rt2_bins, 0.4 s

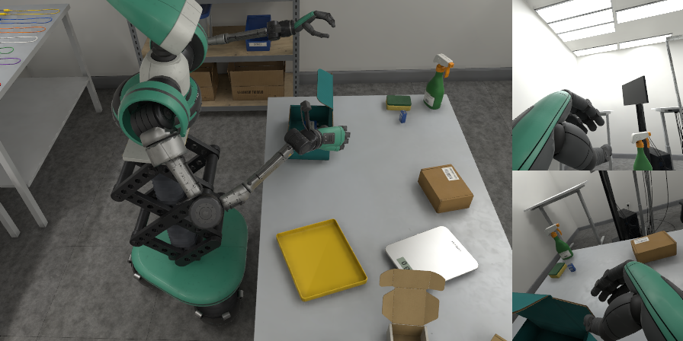R 569 -41 956, 5 84 -54, 100 -7 0, 28, tips 15 26 125, 21 68 126, 4 68 126, -12 69 122, -28 71 109. L 581 455 1050, 86 -34 -37, -48 -38 -79, 28, tips 15 -25 125, 21 -68 125, 4 -68 126, -13 -69 121, -27 -71 109. Base. Camera 440 -1217 1917, -8 71 -70, 100 5 -6

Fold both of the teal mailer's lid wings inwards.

0 128 128 128 128 128 128 182 128 128 128 128 128 128 128 128 128 128 128 128 128 128 128 142 133 68 93 196 133 180 128 128 128 128 128 128 128 128 128 128 128 128 128 128 128 128 128 128
